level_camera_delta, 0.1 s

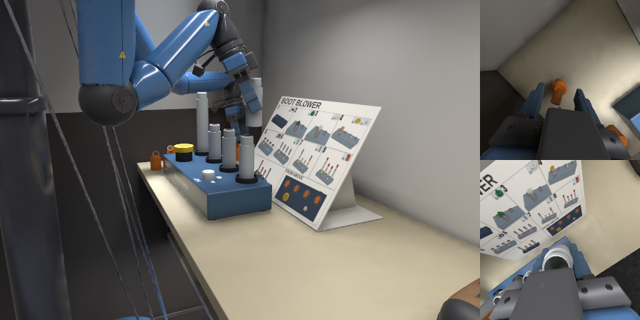R 36 71 827, 43 90 -1, -2 0 -100, 41. L 9 238 1347, 22 97 -11, -44 -1 -90, 60. Base. Camera 330, 0 24 97, 100 -1 0

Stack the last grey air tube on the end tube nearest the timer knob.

R486501510500504499490 L496509500500500500500 B500500500
